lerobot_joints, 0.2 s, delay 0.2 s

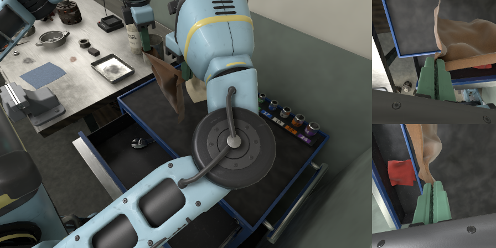R joints 119 16 -81 73 105 -104 -29, 502 -59 412, -1 8 -100, 100 0 -1, 2. L joints 123 24 -85 80 105 -104 38, 502 119 416, 3 -1 -100, -35 -93 0, 2. Torso joints 497. Base. Camera 188 -381 761, 44 45 -78, 73 -69 1
{"right_j1.pos": 119.5, "right_j2.pos": 15.9, "right_j3.pos": -80.7, "right_j4.pos": 73.1, "right_j5.pos": 104.9, "right_j6.pos": -103.7, "right_j7.pos": -28.8, "right_grip.pos": 2, "left_j1.pos": 122.7, "left_j2.pos": 23.8, "left_j3.pos": -85.0, "left_j4.pos": 79.6, "left_j5.pos": 105.0, "left_j6.pos": -104.1, "left_j7.pos": 37.8, "left_grip.pos": 2, "t1.pos": 497.0, "forward.pos": 0.0, "left.pos": 0.0, "turn_left.pos": 0.0}

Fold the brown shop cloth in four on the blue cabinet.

{"right_j1.pos": 119.3, "right_j2.pos": 15.9, "right_j3.pos": -80.9, "right_j4.pos": 73.4, "right_j5.pos": 104.7, "right_j6.pos": -103.6, "right_j7.pos": -28.7, "right_grip.pos": 0, "left_j1.pos": 122.9, "left_j2.pos": 23.5, "left_j3.pos": -85.8, "left_j4.pos": 79.1, "left_j5.pos": 105.3, "left_j6.pos": -104.0, "left_j7.pos": 52.5, "left_grip.pos": 0, "t1.pos": 497.0, "forward.pos": -0.1, "left.pos": 0.0, "turn_left.pos": 0.0}
